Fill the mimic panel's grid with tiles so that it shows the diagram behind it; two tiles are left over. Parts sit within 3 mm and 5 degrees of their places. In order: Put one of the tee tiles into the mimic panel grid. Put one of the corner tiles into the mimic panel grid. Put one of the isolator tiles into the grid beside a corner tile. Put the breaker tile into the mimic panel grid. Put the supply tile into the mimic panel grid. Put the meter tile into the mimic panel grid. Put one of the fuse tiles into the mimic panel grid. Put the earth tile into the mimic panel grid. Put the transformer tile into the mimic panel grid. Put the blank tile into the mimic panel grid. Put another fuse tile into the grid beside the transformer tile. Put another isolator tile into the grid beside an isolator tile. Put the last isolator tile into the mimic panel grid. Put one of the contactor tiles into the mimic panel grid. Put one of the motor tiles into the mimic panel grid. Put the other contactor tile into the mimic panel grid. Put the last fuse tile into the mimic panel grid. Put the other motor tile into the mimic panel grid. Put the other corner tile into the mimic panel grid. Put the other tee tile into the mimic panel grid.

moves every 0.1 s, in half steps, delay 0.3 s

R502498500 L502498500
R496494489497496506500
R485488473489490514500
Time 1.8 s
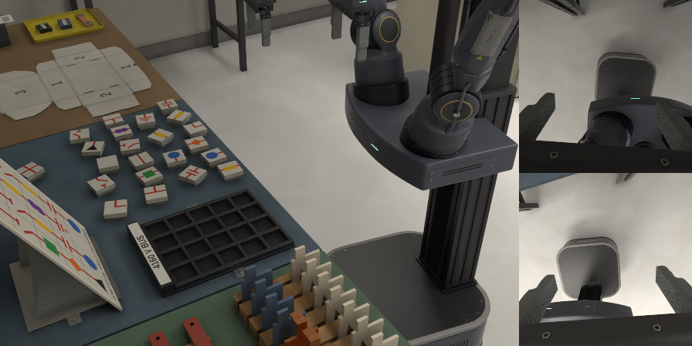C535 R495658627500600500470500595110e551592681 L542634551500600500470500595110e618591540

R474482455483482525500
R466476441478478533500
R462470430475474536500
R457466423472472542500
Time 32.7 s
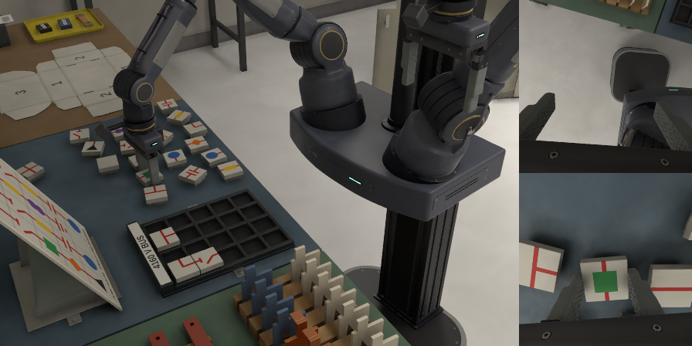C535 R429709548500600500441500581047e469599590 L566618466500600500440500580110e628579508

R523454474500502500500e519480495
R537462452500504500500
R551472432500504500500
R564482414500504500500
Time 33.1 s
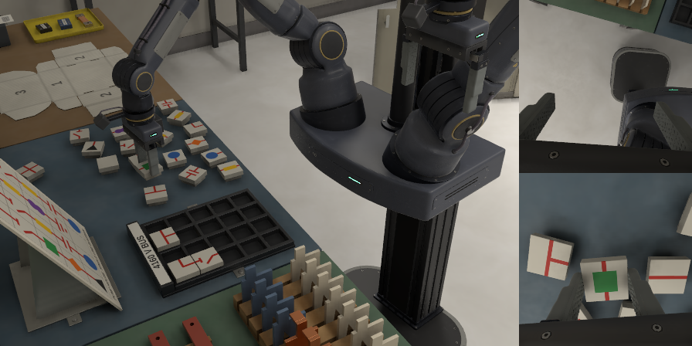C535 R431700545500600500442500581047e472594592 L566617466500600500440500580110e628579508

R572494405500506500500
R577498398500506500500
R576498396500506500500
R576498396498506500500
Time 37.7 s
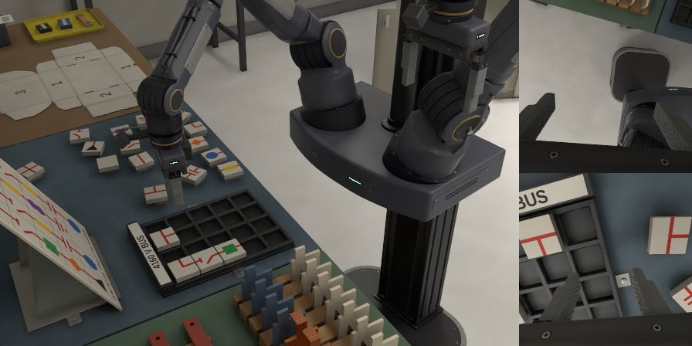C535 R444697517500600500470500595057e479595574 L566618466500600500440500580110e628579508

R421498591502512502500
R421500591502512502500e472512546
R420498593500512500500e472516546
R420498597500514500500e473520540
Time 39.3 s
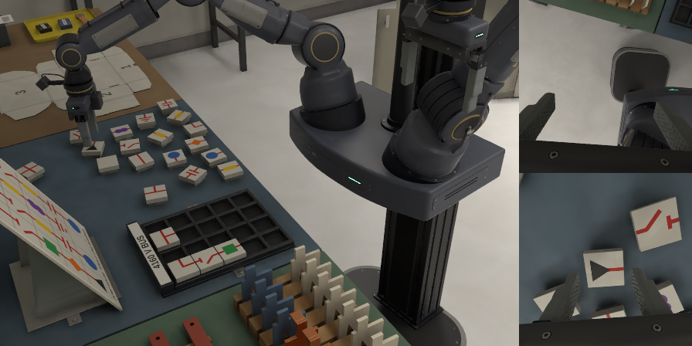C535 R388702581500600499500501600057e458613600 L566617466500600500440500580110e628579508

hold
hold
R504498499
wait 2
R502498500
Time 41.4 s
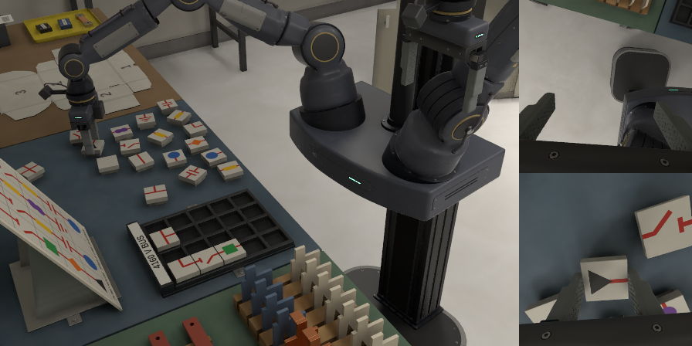C535 R389705580500600500499500600047e458613600 L566618466500600500440500580110e628579508

R578476439500460500500
R592488427500452500500
R602496421500448500500
R606498417500446500500
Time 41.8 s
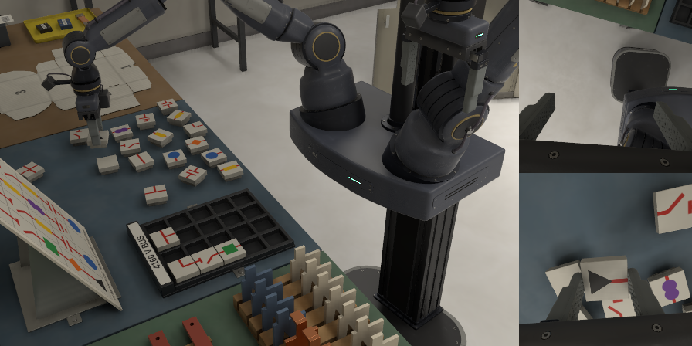C535 R396698574500600500485500599047e462605599 L566617466500600500440500580110e628579508

R604498417500446500500
R602498419500448500500e521480483
R602498421500448500500
R604498419500446498500
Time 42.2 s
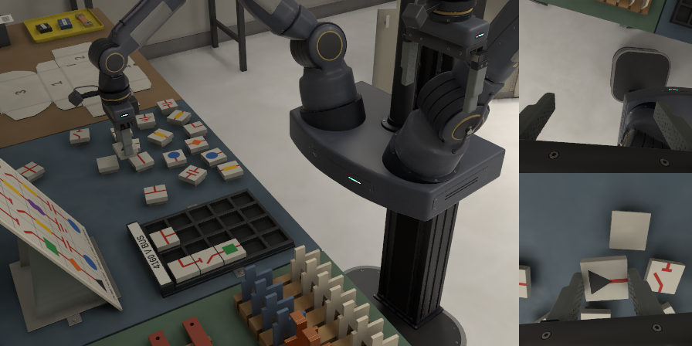C535 R420697555500600500445500583047e472594595 L566617466500600500440500580110e628579508

R604498419500446498500
R604498419500446500500
R604498419498448500500
R604498417498446500500
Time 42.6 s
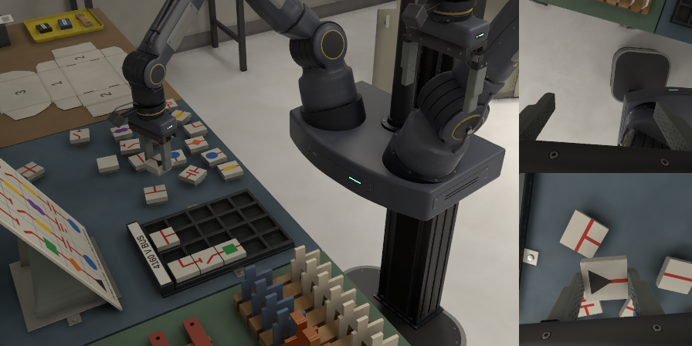C535 R442697537500600500417500555047e476591590 L566618466500600500440500580110e628579508

R604500419500446500500
R604498419500446500500
R602500419500448500500
R602502419498448500500
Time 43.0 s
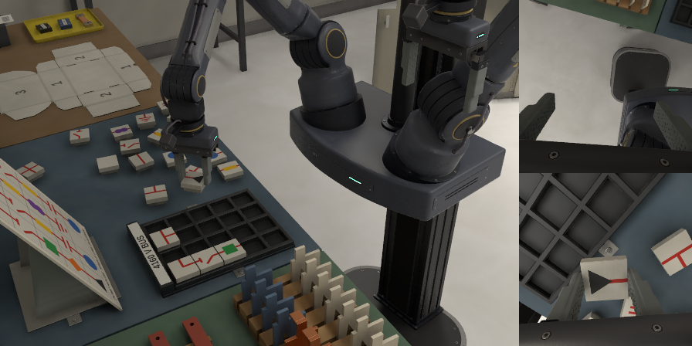C535 R464696520500600500402500518047e480591579 L566618466500600500440500580110e628579508

R599504422498448498500
R587506434500454500500
R570510448500464500500
R551512462498474500500
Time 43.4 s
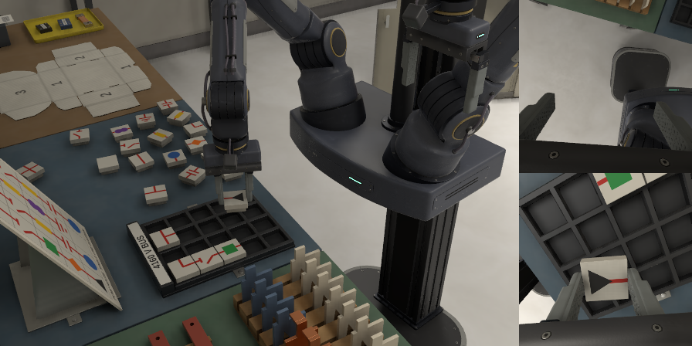C535 R487697502500600500402500478047e484595565 L566618465500600500440500580110e628579508

R531510477498484500500
R512504492
hold
hold
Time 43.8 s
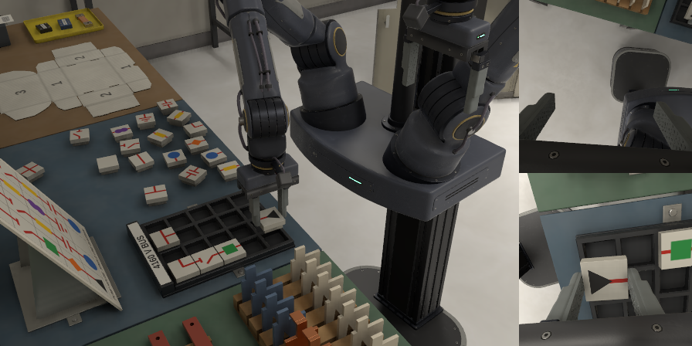C535 R500699491500600500410500456047e488599557 L566618465500600500440500580110e628579508

hold
hold
R499498504
R499498506
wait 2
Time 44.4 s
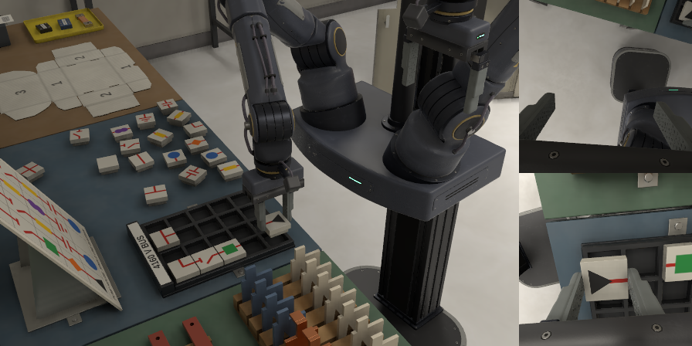C535 R501700490500600500411500454047e488599555 L566618465500600500440500580110e628579508

hold
R500514502e491512496
R502528502
R502534502
R502528502500500500510
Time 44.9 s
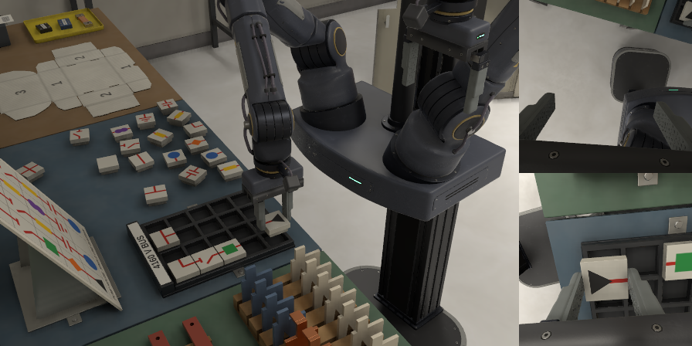C535 R501700490500600500411500454047e487600555 L566618465500600500440500580110e628579508

R499520504
R500512502
R500504502
R502496502
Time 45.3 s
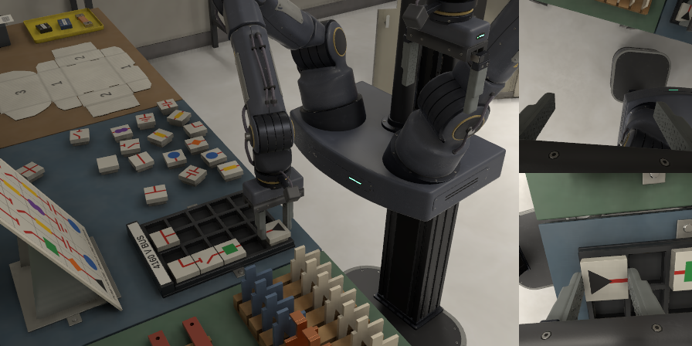C535 R501706490500600500411500454047e487603553 L566618465500600500440500580110e628579508

R502482502
R499468504
R493464517498506500500
R483468536500516500500
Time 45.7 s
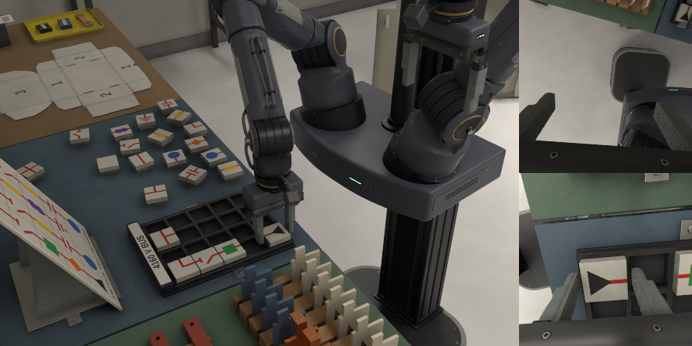C535 R501707490500600500411500454057e487603553 L566618465500600500440500580110e628579508

R471466560500530500500
R461468580500540500500
R450478601500550500500
R443492612500556500500
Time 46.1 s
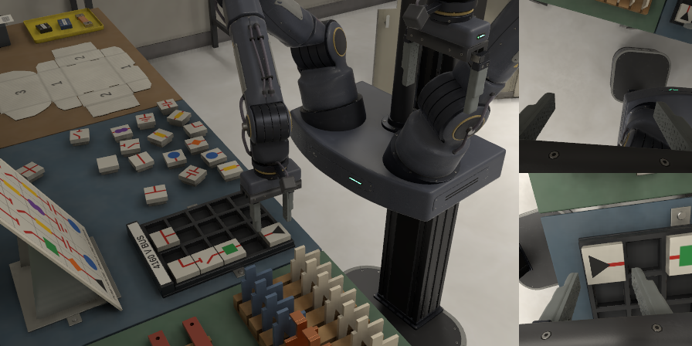C535 R498700495500600500408500461057e486596561 L566618465500600500440500580110e628579508

R440498619500560498500
R440500619500560498500
R440500619502562500500
R442500618502560500500
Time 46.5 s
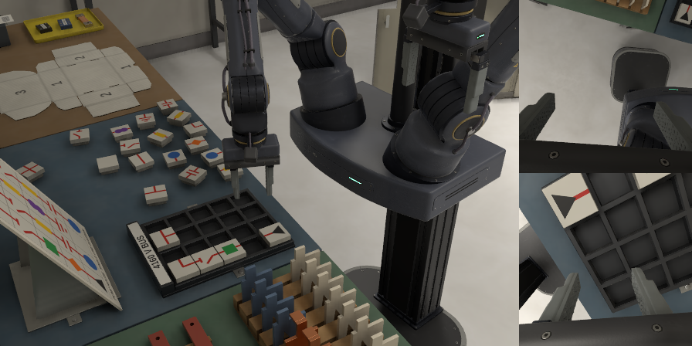C535 R487697517500600499400500499057e486587580 L566618465500600500440500580110e628579508

R442498618500560500500
R440500621500560500500
R440502621502560500500
R443506616502560500500
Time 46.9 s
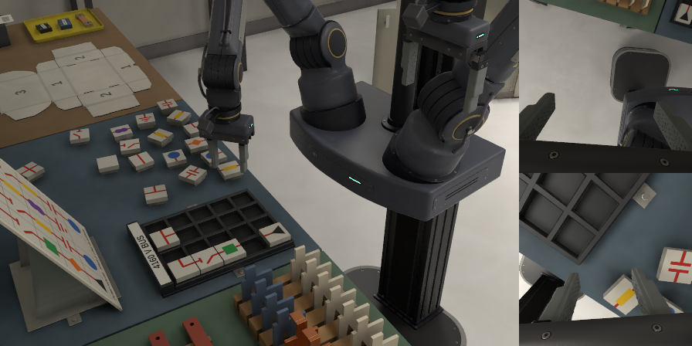C535 R476697539500600500408500538057e487583593 L566618466500600500440500580110e628579508

R447510604502554500500
R455514594502546500500
R465518573500536500500
R477518549500524500500
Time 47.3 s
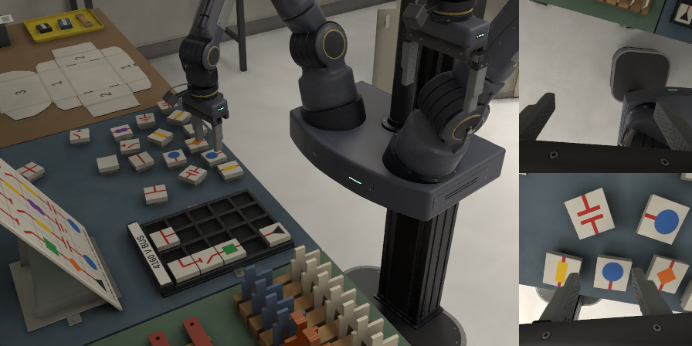C535 R462698565500600499434501575057e491580608 L566618466500600500440500580110e628579508

R488512524502512502500
hold
hold
R502498500500500500500
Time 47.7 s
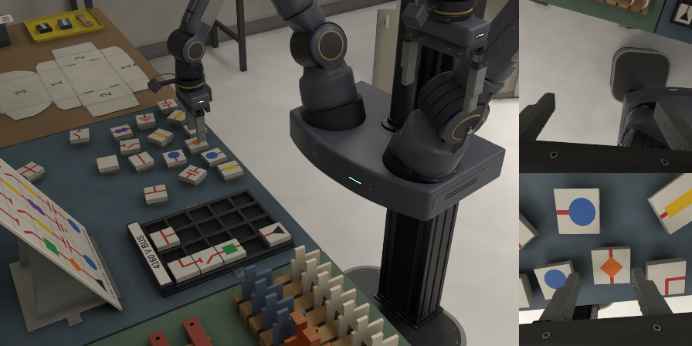C535 R454701581501600499458501591057e490581612 L566617466500600500440500580110e628579508

hold
R502502500
R502524500
R502544500500500500484
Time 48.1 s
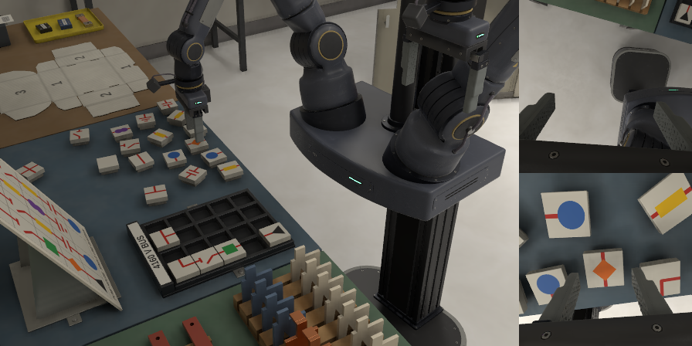C535 R454702582500600500460500591057e490581612 L566618466500600500440500580110e628579508

R502538500
R502518500500500500480
R502506502
hold
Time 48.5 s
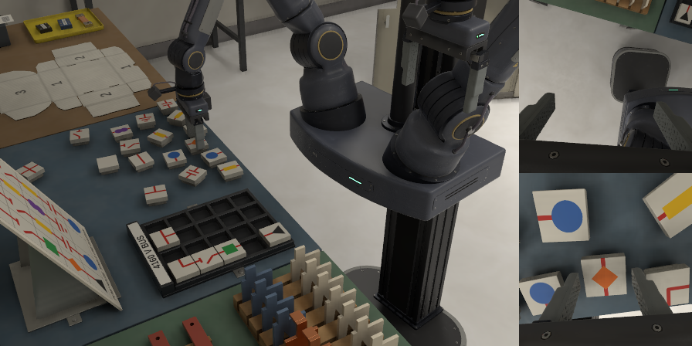C535 R454708581500600500460500591057e486583609 L566618466500600500440500580110e628579508

hold
R502500502
R504482503
R504460499
R509452485
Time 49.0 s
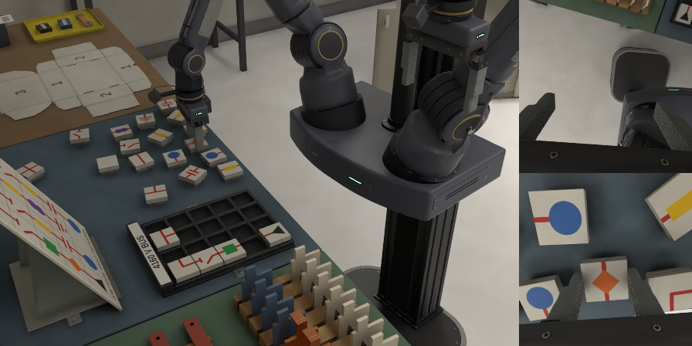C535 R454709581500600500460500591047e485584608 L566618466500600500440500580110e628579508

R514454468500498500500
R523462441
R531470416
R539484397500498500500
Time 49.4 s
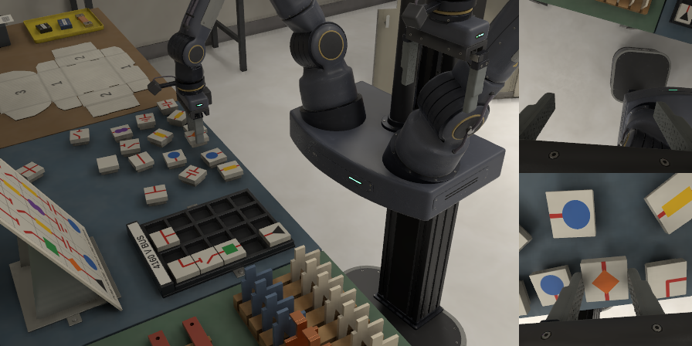C535 R455702579500600500459500591047e489581610 L566617466500600500440500580110e628579508

R543494384
R546498378498498500500e481512434
R549498373498496500500
R548500379
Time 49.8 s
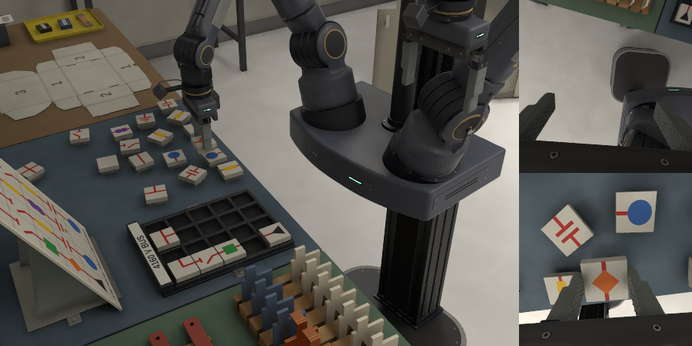C535 R461697560500600501458499591047e491580605 L566617466500600500440500580110e628579508

R548500379498498500500
R546498378498498500500
R546498376498496500500
R546500376
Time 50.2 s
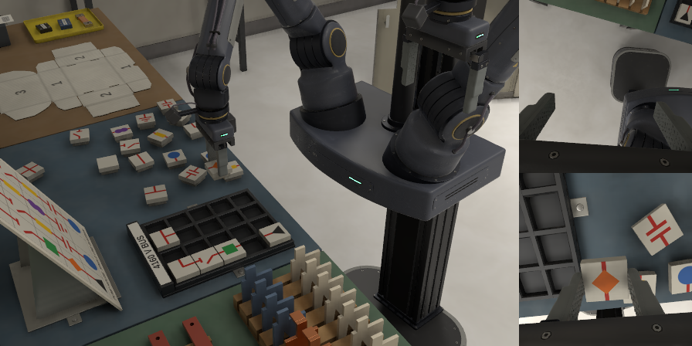C535 R473697529500600500456500590047e489584584 L566618465500600500440500580110e628579508

R545504382500498500500
R542506392500498500500
R538510403498498500500
R527512428498498500500
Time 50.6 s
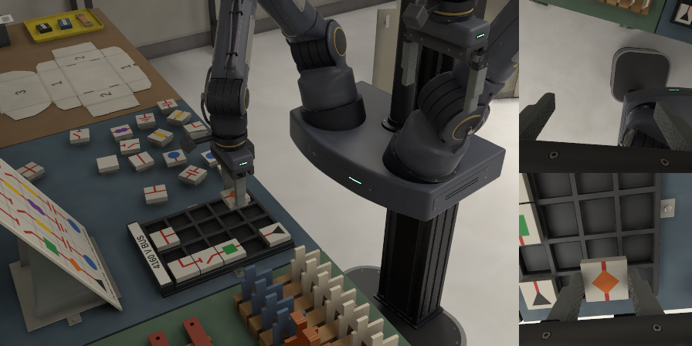C535 R482697506500600500455500589047e491588569 L566618465500600500440500580110e628579508

R518510455
R508506479
hold
R500498502
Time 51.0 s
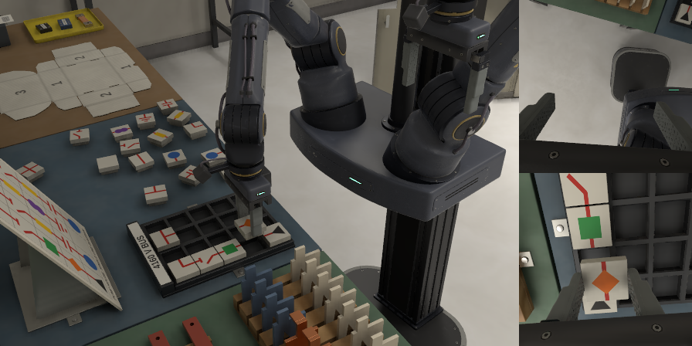C535 R489699487500600501454500589047e495597553 L566618465500600500440500580110e628579508

hold
R500500502
R500512502
R498524502
R498532502
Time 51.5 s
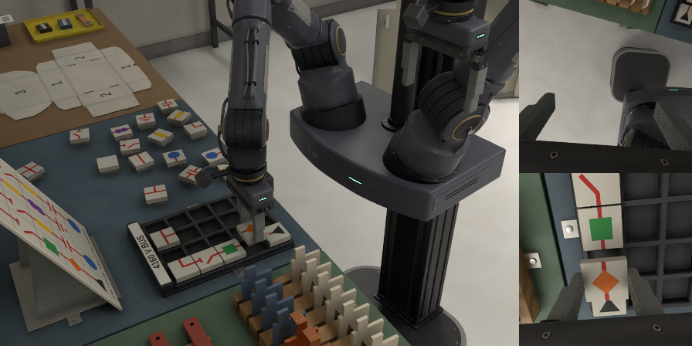C535 R490700485500600500454500589047e495599550 L566618465500600500440500580110e628579508

R500530502498500502510
R499520504
R499510504500500500500
hold
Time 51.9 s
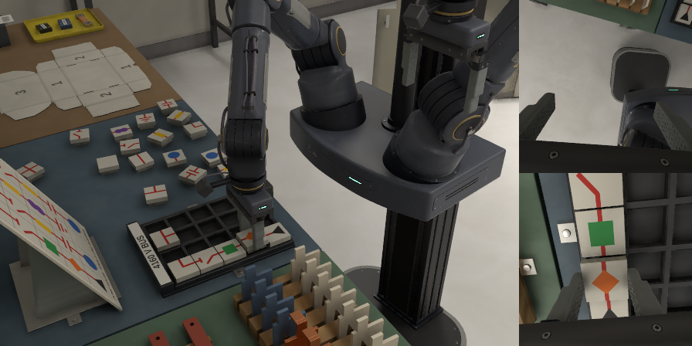C535 R489705484500600500454500589047e495601549 L566618465500600500440500580110e628579508

R500498502
R500484502
R499468504
R495462517500504500500
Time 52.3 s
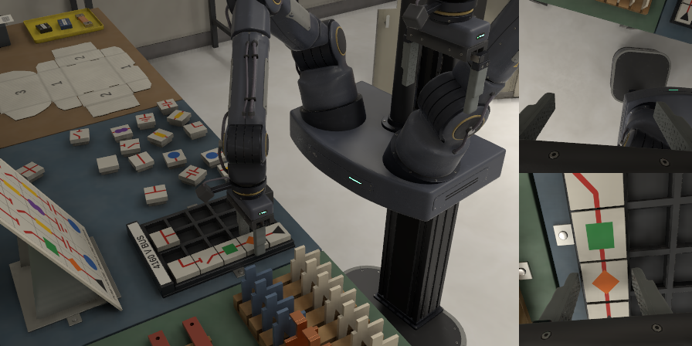C535 R489708485500600500454500589057e495602548 L566618465500600500440500580110e628579508

R486466532500508500500
R472468554500514500500
R460468574500520500500e481462562
R449480594500526500500
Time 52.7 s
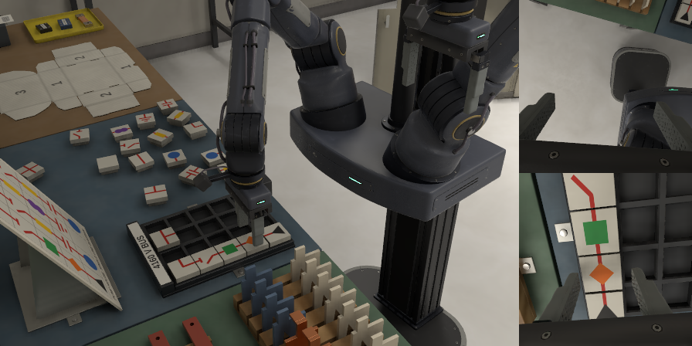C535 R488702487500600500455500589057e495599550 L566618465500600500440500580110e628579508

R443492604500530500500
R440498611500532500500
R441500611500530500500
R441500611500530500500
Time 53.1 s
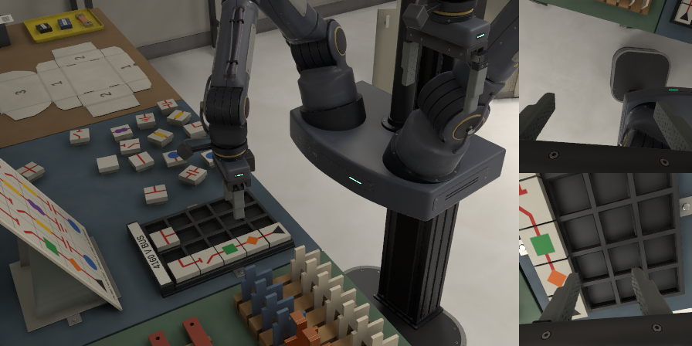C535 R479697503500600500470500596057e492591563 L566618465500600500440500580110e628579508

R442498609500532500500
R441498611502532500500
R441500611502530500500
R440500609500530500500
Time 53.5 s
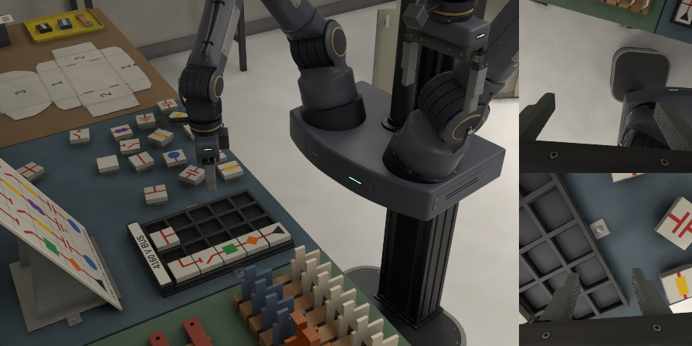C535 R464697529500600499497501600057e488584582 L566618466500600500440500580110e628579508

R440500609500530500500
R442498609500530500500
R442498608502530500500
R442502608502530500500
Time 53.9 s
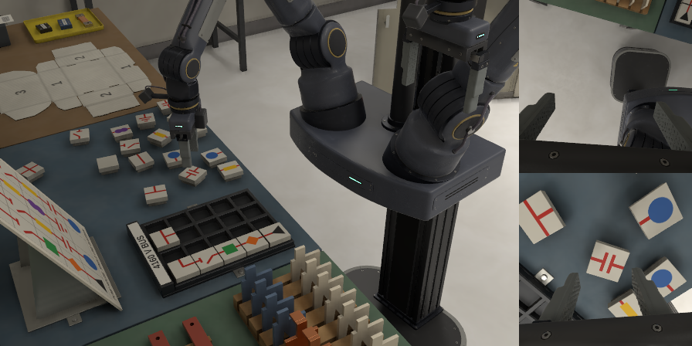C535 R452697550500600499517501599057e487583592 L566618466500600500440500580110e628579508

R443506606500530500500
R448512600500528500500
R456514586500524500500
R466518567502518500500
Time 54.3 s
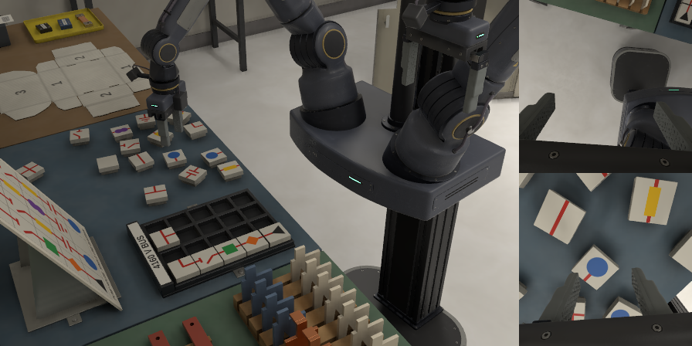C535 R439697574500600500539500592057e486583602 L566618466500600500440500580110e628579508

R476518544502512502500
R490512523
R499502508500502500500
hold
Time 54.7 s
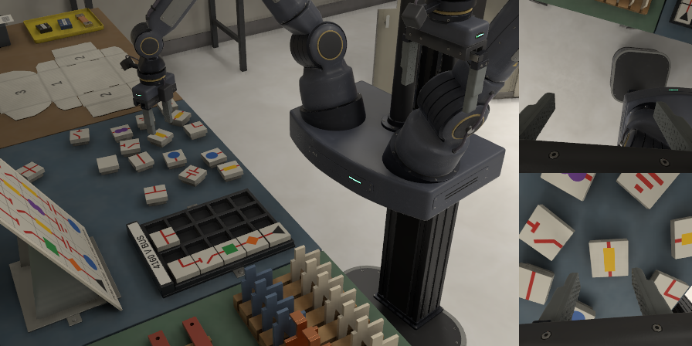C535 R430702591500600500554500584057e481586607 L566617466500600500440500580110e628579508

hold
hold
hold
hold
R504498499
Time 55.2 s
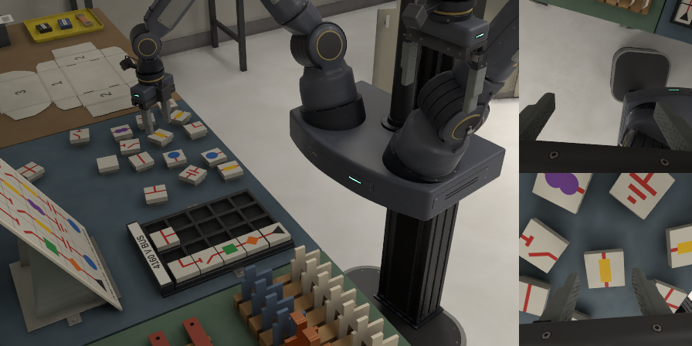C535 R429702592500600500555500584057e481586607 L566618466500600500440500580110e628579508

hold
hold
hold
R502524502
R502546502500500502484
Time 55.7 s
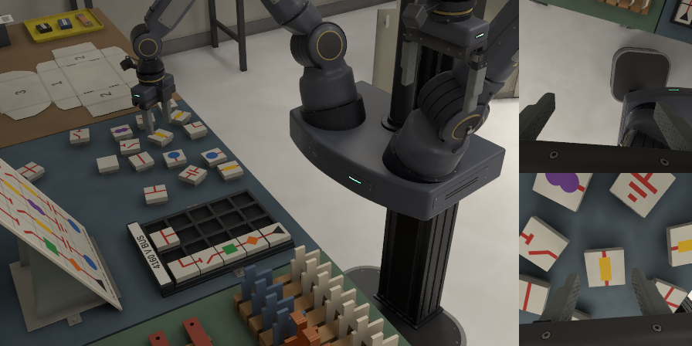C535 R430702592500600500555500584057e481586607 L566618466500600500440500580110e628579508

R502540500
R500518500500500500480
R502504500
hold
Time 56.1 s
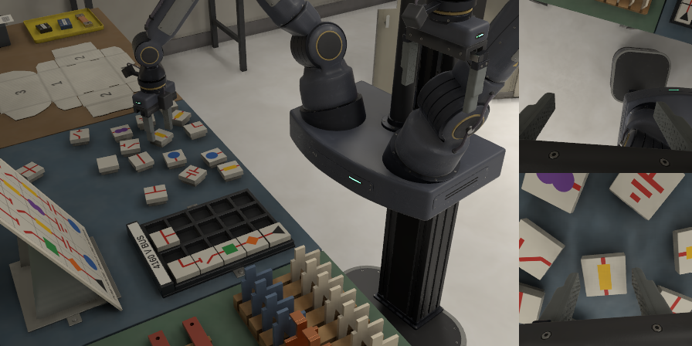C535 R430708592500600500555500584057e478588606 L566618466500600500440500580110e628579508

hold
R502498502
R502480502
R502458498
R507450485500496500500
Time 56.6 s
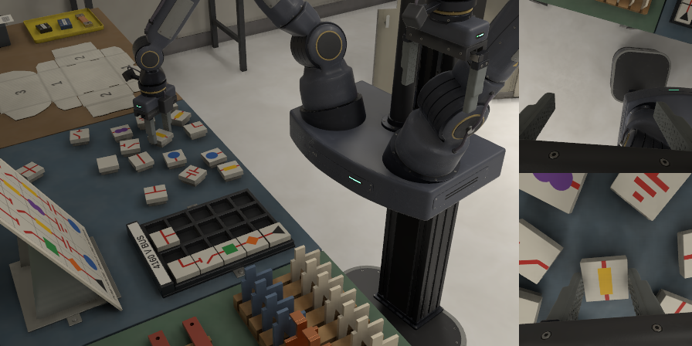C535 R430709592500600500555500584047e477590605 L566618466500600500440500580110e628579508

R510456467500488500500e525484507
R516462442500480500500e519488497
R523470417500474500500
R531482394500468500500
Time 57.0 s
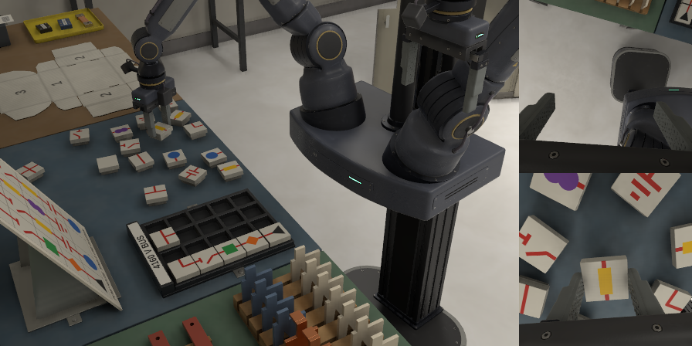C535 R430702590500600500553500585047e482586607 L566617466500600500440500580110e628579508

R535494384500464500500
R534498376498460500500
R534500376498460500500
R536498376500460500500
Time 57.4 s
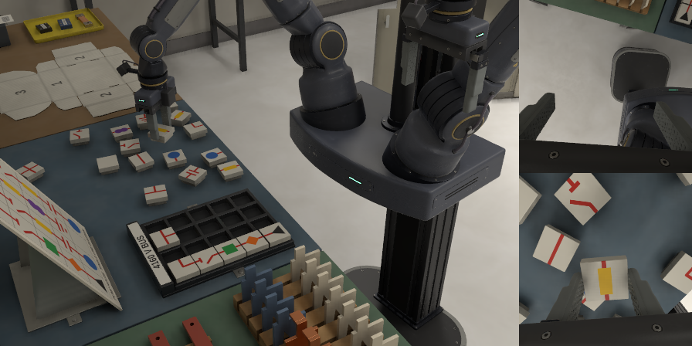C535 R436697570500600500534500594047e483585600 L566617466500600500440500580110e628579508

R536498378500462500500
R537498374498460500500
R534500376498460500500
R534500376498460500500
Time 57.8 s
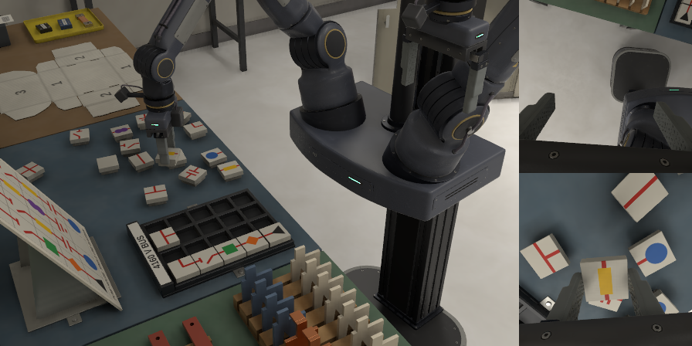C535 R442697547500600501508499600047e482587590 L566618466500600500440500580110e628579508

R534502380498462502500
R532506388498464502500
R527510403500470500500
R521512429500476500500
